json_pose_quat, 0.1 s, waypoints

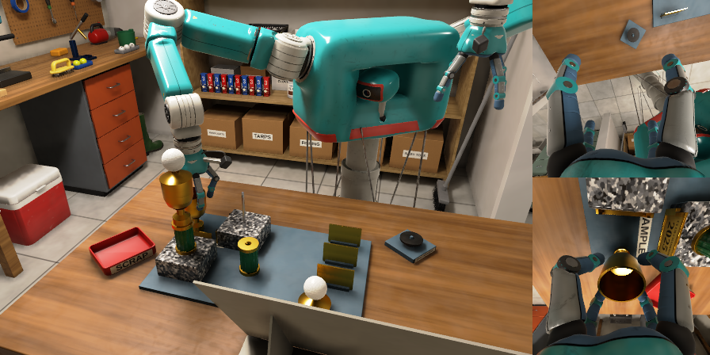R 231 -566 97, -1 -1 -100, 21 -98 1, 65, tips 0 -38 123, 38 0 123, 0 40 123, -39 0 123. L 418 -19 348, 0 0 -100, 0 -100 0, 126, tips 0 73 123, 73 0 123, 0 -73 123, -73 0 123. Camera 1047 -614 586, -84 23 -48, 28 96 -2
{"right": {"position": [0.231, -0.566, 0.097], "rotation": [0.004, 0.994, 0.105, -0.006], "gripper": 0.065, "thumb": [0.000, -0.038, 0.123], "index": [0.038, 0.000, 0.123], "middle": [0.000, 0.040, 0.123], "ring": [-0.039, 0.000, 0.123]}, "left": {"position": [0.418, -0.019, 0.348], "rotation": [0.000, -1.000, 0.000, 0.001], "gripper": 0.126, "thumb": [0.000, 0.073, 0.123], "index": [0.073, 0.000, 0.123], "middle": [0.000, -0.073, 0.123], "ring": [-0.073, 0.000, 0.123]}}

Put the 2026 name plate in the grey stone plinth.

{"right": {"position": [0.231, -0.566, 0.112], "rotation": [0.002, 0.994, 0.112, -0.004], "gripper": 0.071, "thumb": [0.000, -0.042, 0.123], "index": [0.042, 0.000, 0.123], "middle": [0.000, 0.042, 0.123], "ring": [-0.041, 0.000, 0.123]}, "left": {"position": [0.418, -0.019, 0.347]}}
